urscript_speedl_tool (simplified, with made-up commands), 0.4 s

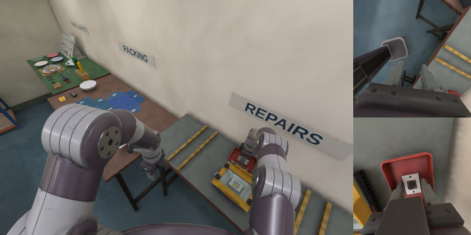R 401 837 514, 0 100 1, 63 -1 78, 48. L -90 633 327, 0 100 1, 45 -1 89, 47. Base. Camera 1834, 0 69 72, 100 0 0

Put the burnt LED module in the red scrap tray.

right: speedl(in_tool([-0.007, -0.027, -0.155, 0.00, 0.00, 0.00]), a=5)
right: rq_move(125)
left: speedl(in_tool([0.000, 0.000, 0.000, 0.00, 0.00, 0.00]), a=5)
left: rq_move(127)
set_base([0.000, 0.000, 0.000])
